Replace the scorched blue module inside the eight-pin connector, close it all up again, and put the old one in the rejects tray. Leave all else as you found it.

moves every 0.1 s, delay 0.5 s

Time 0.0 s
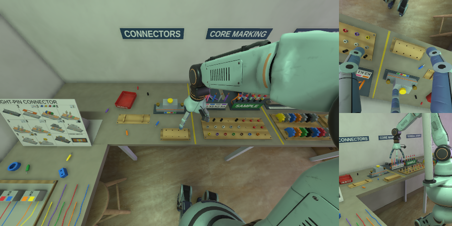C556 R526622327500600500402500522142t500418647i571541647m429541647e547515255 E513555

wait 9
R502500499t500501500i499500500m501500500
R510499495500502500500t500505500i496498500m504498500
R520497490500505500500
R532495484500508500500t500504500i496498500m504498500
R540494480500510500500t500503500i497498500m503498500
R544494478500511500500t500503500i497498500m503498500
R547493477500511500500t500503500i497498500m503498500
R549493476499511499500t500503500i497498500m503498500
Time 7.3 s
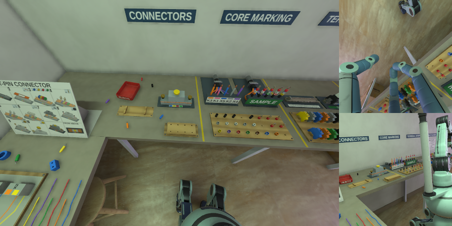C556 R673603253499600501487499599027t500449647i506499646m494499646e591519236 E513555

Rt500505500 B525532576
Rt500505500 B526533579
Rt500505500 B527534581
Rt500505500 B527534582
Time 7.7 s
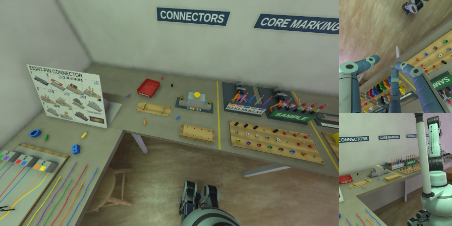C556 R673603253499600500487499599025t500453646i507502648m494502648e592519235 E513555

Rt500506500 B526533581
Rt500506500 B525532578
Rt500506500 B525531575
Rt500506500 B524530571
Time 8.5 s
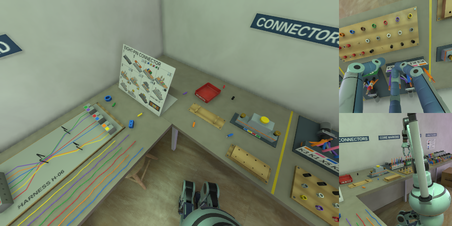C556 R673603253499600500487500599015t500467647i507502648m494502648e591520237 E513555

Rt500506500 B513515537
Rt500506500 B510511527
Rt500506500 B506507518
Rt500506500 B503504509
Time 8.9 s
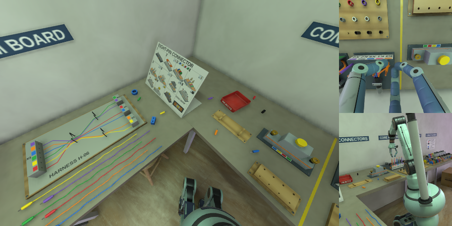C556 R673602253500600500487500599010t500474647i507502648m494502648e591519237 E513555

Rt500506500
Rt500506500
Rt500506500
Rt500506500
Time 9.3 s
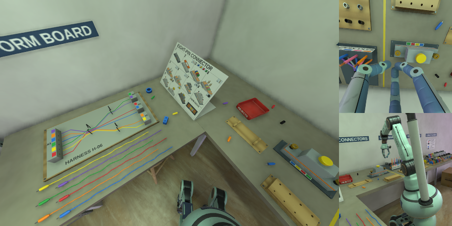C556 R673602253500600500487500599006t500481647i507502648m494502648e591519236 E513555

Rt500506500
Rt500507496i490496494m510495494
Rt500505497i492496496m507496496
Rm507496496
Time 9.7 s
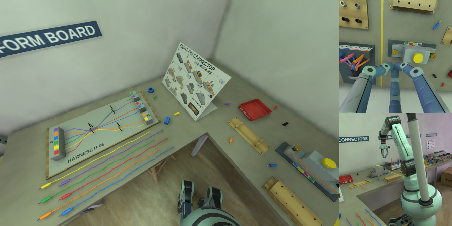C556 R673603253499600501487499599001t500488647i507502648m494502648e591519237 E513555

hold
hold
E489498
Ri493497496 E465494
E432489
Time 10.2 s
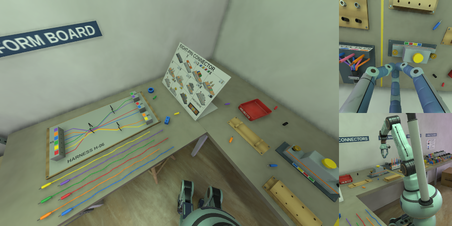C556 R673603253499600501487499599000t500492647i506503648m494503648e591519237 E513555

Rm506496496 E400484
Ri494497496 E375479
E363477
E365477
E381480
E409485
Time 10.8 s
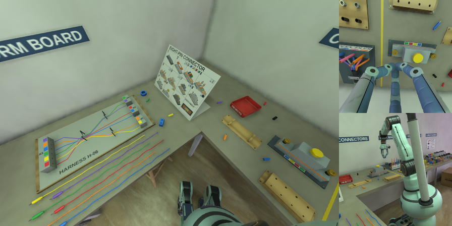C554 R666603282499600500470499595000t500492647i506503648m494503648e588520253 E503553

E445491
Rm505497497
hold
Ri495496497
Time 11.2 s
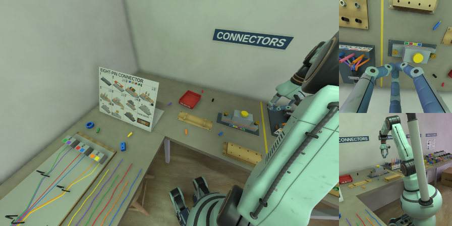C549 R620605355499600500428499569000t500492647i506503647m494503648e565522291 E474548

hold
hold
hold
R500507500500497500500t500504498i495497497
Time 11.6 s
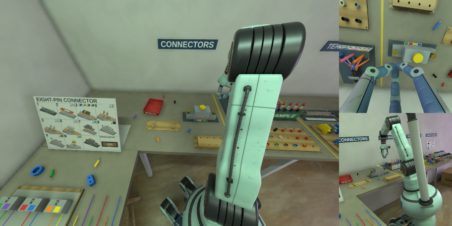C546 R574606386499600500410499543000t500492647i506503647m494503648e542523308 E456545

R500514501500492500500t500501498i498499497m501498497
R500523502500488500500t500496499i504502499m495502499
R500528502500486499500t500493500i508504500m492504500
R500525501500487499500i508504500m492504500
R500517501501491500500m495503500
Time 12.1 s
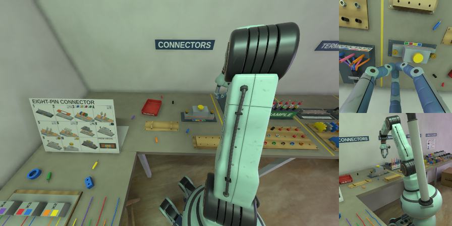C546 R573606387499600500409499542000t500492647i507503647m494503648e542523309 E455545

R500510501500495500500t500499500i502502500
Rm500501500
R500500500
Ri499500500
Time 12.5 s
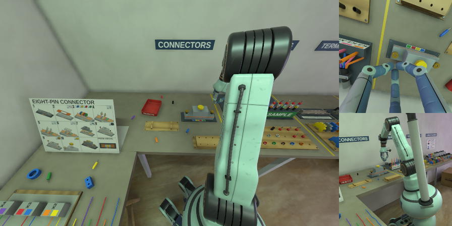C546 R573618387500600500403500523012t500486647i512506646m488506647e542525312 E455545

R500499500501503500500t500505500i496498500m504498500
R500501500501516500500
R500502500500531500500t500505500i496498500m504498500
R500503500500543500500t500505500i496498500m505498500
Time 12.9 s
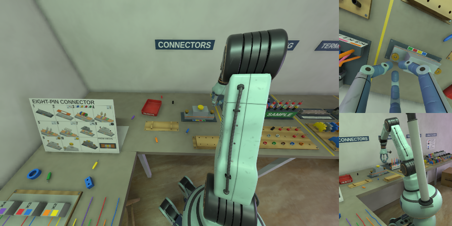C546 R573620388500600500402500519016t500485647i514507646m486507646e543526313 E455545

R500504500500550500500t500505500i496498500m504498500
R500504500500552500500t500505500i496498500m505498500
R500504501500552500500t500504500i495498500m505497500
R500503501500553500500t500502499i497498499m503498499
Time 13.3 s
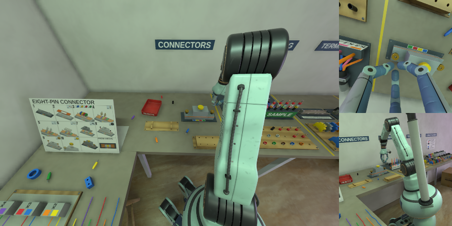C546 R573620388500600500409500541008t500489647i511506646m489506647e543526313 E455545

R500503500500553500500t500506497i494496497m506496496
R500504500500553500500m506496496
R500504500500553500500
R500504500500553500500m506496497
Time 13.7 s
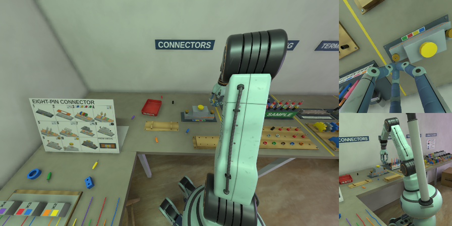C546 R573622388500600500454500589001t500493647i508505647m493505647e543526313 E455545

R500504500500553499500
R500504500500553499500
R500503500500553500500
R500503501500553500500
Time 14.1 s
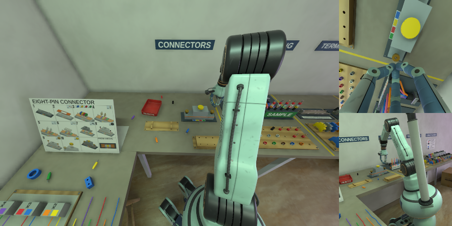C546 R573624388500600500540500592000t500494647i507504647m494504647e543527314 E455545

R501504501500553500500
R500504500500553500500
R500503500500553499500m505497497
R500503500500553499500i495497497
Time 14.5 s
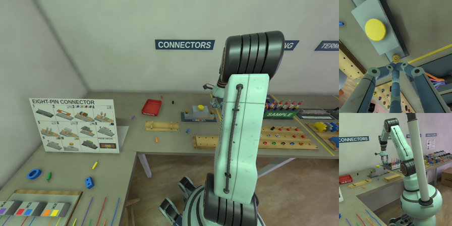C546 R573625388500600500593500536000t500494647i507504647m494504647e543527315 E455545

R500504500501553499500
R500504500501553500500t500505498
R500503500500552500500
R500503500500547500500
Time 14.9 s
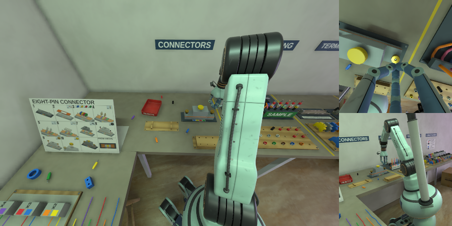C546 R573627388500600500595500468000t500494647i507504647m494504647e543528315 E455545

R500503501500538500500t500504497
R500502500500523500500i495497497
Rm505497497
hold
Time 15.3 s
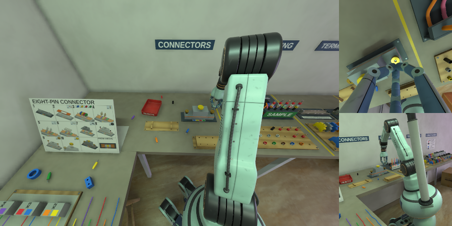C546 R573628388500600500534500406000t500494647i507504647m494505647e544528316 E455545

hold
R500504500500501500500
R499509500500504500500
R499511500500510500500
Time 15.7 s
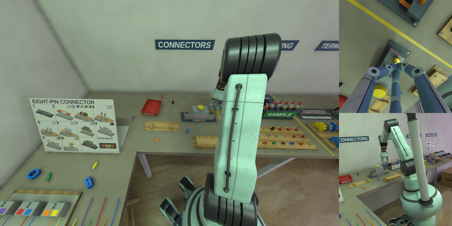C546 R573629388500600500498500400000t500494647i507504647m494504647e544528316 E455545

R500511500500516500500
R501513500500512500500
R500516500500500500500
R500513500500477500500
R500513500499456500500t500511494i486492492m514492492
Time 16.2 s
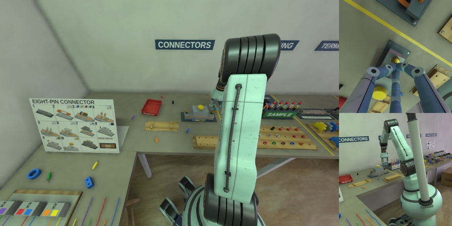C546 R573632388500600500494500400000t500494647i507504647m494504647e544529317 E455545

R500513500499446500500t500519488i478487483m523487483
R500512500499444500500t500522486i474485479m526485479
R500512500499443500500
R500512500499443500500t500521487m526485480
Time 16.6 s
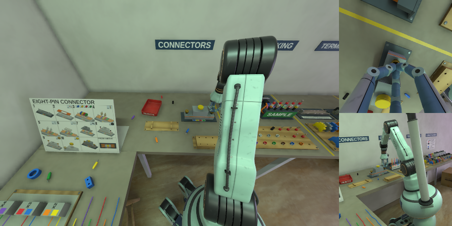C546 R573635389500600501483501401000t500494646i507505646m494505646e544530319 E455545

R500512499499444501500i475484480m526484480
R501512499499443501500
R501512500499443500500
R501512500499444500500t500521487
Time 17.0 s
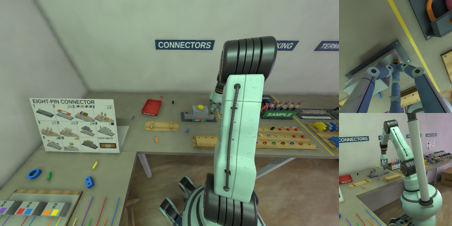C546 R573635389500600501552501414000t500495645i505505645m494504645e544530319 E455545

R501512500499443500500
R501512500499443500500
R501512500499444500500
R501512500499444500500
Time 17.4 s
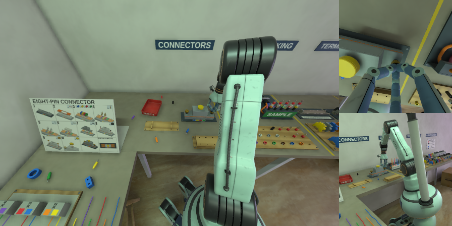C546 R573635389500600501598500481000t500496645i505505645m494504645e544530319 E455545

R501512500499444500500
R501512500499443500500
R501512500499443501500
R501512500499443501500
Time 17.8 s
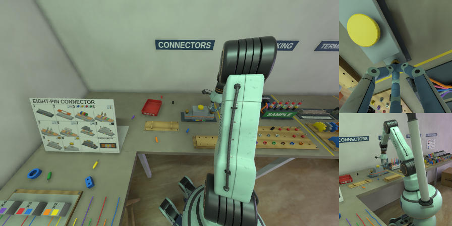C546 R573635389500600501580499560000t500496645i505505645m494504646e544530319 E455545

R501512501499443500500
R500512501500443500500
R500512501500443500500
R500512501499443500500
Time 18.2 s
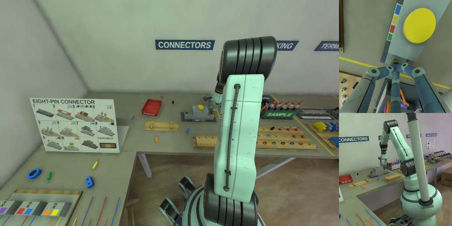C546 R573635389500600501510499599000t500496645i505505645m494504646e544530319 E455545

R500512501499443500500
R500512501499444501500
R500512500499444501500
R500512500499443500500
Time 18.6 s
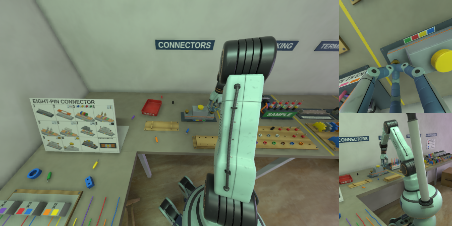C546 R573635389500600501426500567000t500496645i505505645m494504646e544530319 E455545

R500512500499443500500
R500512500499447501500
R500513500499466501500
hold
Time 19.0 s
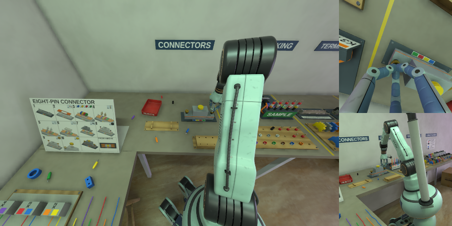C546 R573635389500600501400500501000t500496645i505505645m494504646e544530319 E455545

hold
hold
R500504500
R500497500499503500500
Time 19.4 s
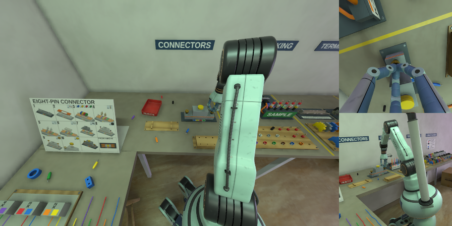C546 R573635389500600501431501428000t500496645i505505645m494504646e544530319 E455545

R500495500500522500500
R499496500500543500500m526484479
R500499500500554500500
R500500500500556500500
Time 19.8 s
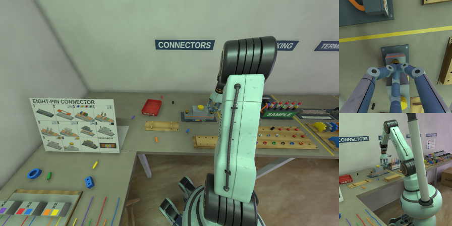C546 R573635389500600501439501421000t500496646i505505646m494504646e544530319 E455545

R500500500500556500500
R500500500500555499500
R500500500500556499500
R500500500500556500500t500516491i481488486m520487486
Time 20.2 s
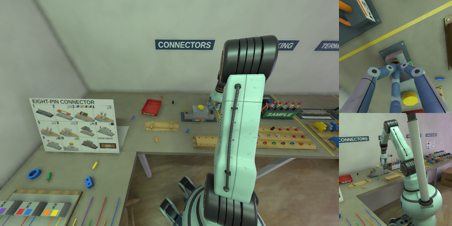C546 R573633388500600500407500462000t500495646i505504646m495504646e544529318 E455545

R500500500500556500500t500509495i489493493m512493493
R500500500500555500500t500503498i497498498m504498498
R500500500500556500500t500503498i497498498
R500500500500556500500
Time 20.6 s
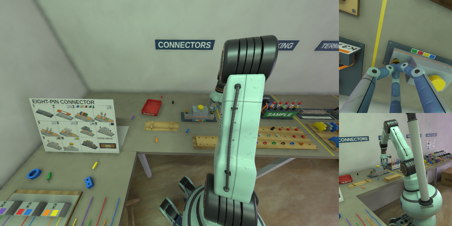C546 R573633388500600500406500533000t500495646i505504646m495504646e544529318 E455545

R500500500500555500500
R500500500500555500500
R500500500500556500500m504498497
R500500500500556500500
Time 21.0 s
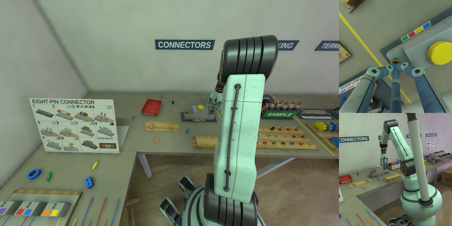C546 R573633388500600500462500592000t500494647i507505647m494505647e544529318 E455545

R500500500500556499500
R500500500500555499500t500503498
R500500500500555500500
R500500500501556500500
